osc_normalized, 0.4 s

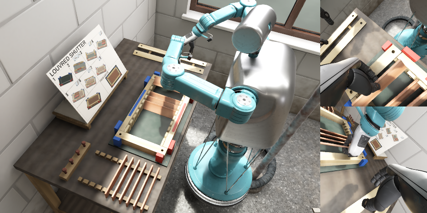R 442 -241 122, 0 0 -100, 86 50 0, 49, tips 15 14 124, 21 79 126, 4 79 125. L 440 -29 80, 1 69 -73, 0 73 69, 2, tips 15 -39 124, 21 -56 125, 4 -57 125. Base. Camera 192 948 1040, 19 -62 -76, -93 -36 7

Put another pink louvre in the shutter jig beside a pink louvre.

[0.000, 0.000, 0.000, 0.000, 0.000, 0.000, -0.04, 0.000, 0.000, 0.000, 0.000, 0.000, 0.000, 0.000, 0.000, 0.000, -0.001, 0.075, -0.070, -0.032, -0.003, -0.002, 1.00, 0.000, 0.000, 0.000, 0.000, 0.000, 0.000, 0.000, 0.000, 0.000, 0.000, 0.000, 0.000]
